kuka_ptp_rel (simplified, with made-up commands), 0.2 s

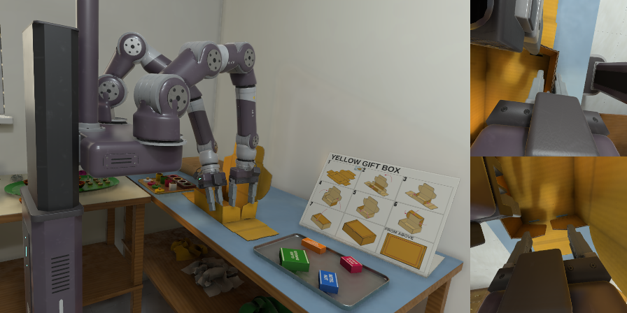R joints -13 50 17 100 0 12 -71, 430 -103 80, 1 0 -100, 99 -11 1, 73. L joints -24 25 82 52 63 26 -131, 364 -41 47, -4 -41 -91, -99 10 -1, 22. Torso joints 763. Base. Camera -280 -881 435, 64 75 -18, 77 -63 9

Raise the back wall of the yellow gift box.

R: PTP_REL {A1 0.03, A2 0.03, A3 0.00, A4 -0.01, A5 0.09, A6 -0.02, A7 -0.12}
R: GRIP(73.5)
L: PTP_REL {A1 -1.25, A2 -4.90, A3 -0.56, A4 5.31, A5 -2.30, A6 -3.84, A7 3.48}
